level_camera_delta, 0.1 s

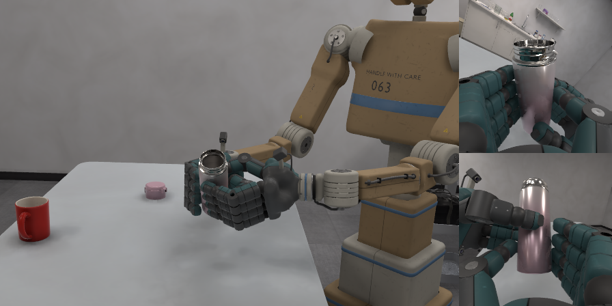R -23 385 1064, -9 -4 -99, -100 0 9, 59, tips 0 -45 180, 43 40 184, 14 40 184, -14 40 184, -43 40 184. L -14 354 1026, -98 8 21, 14 -53 84, 56, tips 0 42 180, 43 -40 183, 14 -40 183, -14 -40 184, -43 -40 183. Camera 1353, 1 26 96, 100 -3 0

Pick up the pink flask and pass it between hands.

R500500508500500500520t500488500i500512500m500512500r500514500l500512500 L500499500500500500485t500479495i500511498m500511498r500511498l500511498
